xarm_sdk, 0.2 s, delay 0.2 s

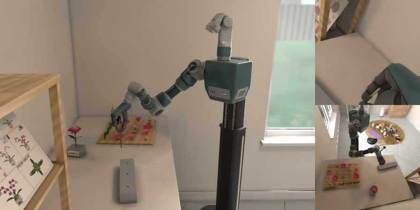R 586 -230 211, 8 17 -98, 94 -35 2, 0, tips 15 39 124, 17 56 125, 7 44 66, -10 42 59, -21 41 53. Base. Camera 1376 856 727, -67 -69 -28, -72 69 0
arm.set_servo_cartesian([585.7, -230.3, 210.5, 179.1, -10.8, 69.5])
arm.set_gripper_position(0)
arm.move_thumb(15.1, 39.3, 124.0)
arm.move_index(16.7, 55.8, 125.2)
arm.move_middle(6.7, 44.2, 66.0)
arm.move_ring(-10.2, 41.6, 58.9)
arm.move_little(-21.3, 40.6, 53.4)
base.move(0.0, 0.0, 0.0)

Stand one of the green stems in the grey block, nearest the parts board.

arm.set_servo_cartesian([597.0, -188.6, 182.1, 179.5, -11.7, 64.0])
arm.move_thumb(15.7, 43.8, 122.9)
arm.move_index(17.2, 52.2, 124.0)
arm.move_middle(6.7, 44.2, 66.1)
arm.move_ring(-10.3, 41.6, 58.9)
arm.move_little(-20.7, 40.6, 53.6)
